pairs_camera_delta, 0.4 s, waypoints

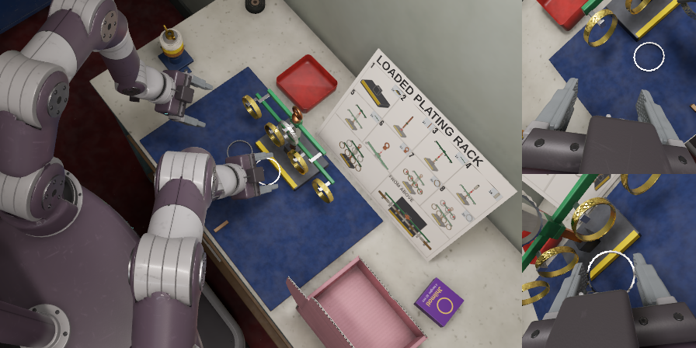R 17 -6 1374, 59 -12 80, 15 99 4, 63. L -140 -162 1383, 58 17 80, -19 98 -7, 80. Base. Camera 1387, 1 -34 -94

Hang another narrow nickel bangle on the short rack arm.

R: position x=+12 y=+1 z=-27 rotation rx=+19.6 ry=+3.3 rz=+16.7 grip=-11 | L: position x=-10 y=-4 z=+7 rotation rx=-14.1 ry=-4.5 rz=-8.8 | base forward=+0 left=+0 turn_left=+0.0
